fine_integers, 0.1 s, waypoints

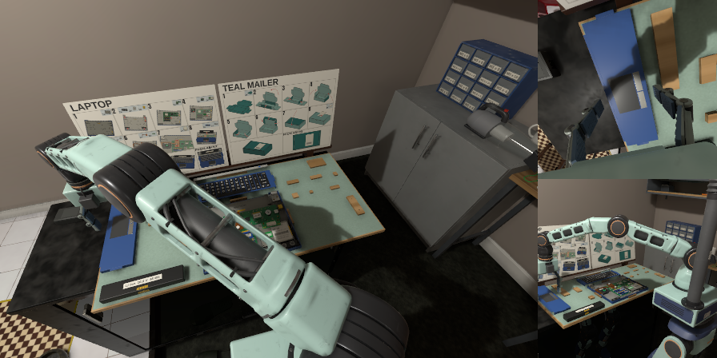R 520 478 54, 0 -1 -100, 5 -100 1, 106. Base. Camera -2 117 685, 68 -16 -72, -23 -97 0
51958,47809,5389,31339,777,-13,10569,0,0,0

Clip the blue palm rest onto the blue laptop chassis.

51980,47799,5411,31368,779,15,10568,61,-28,0
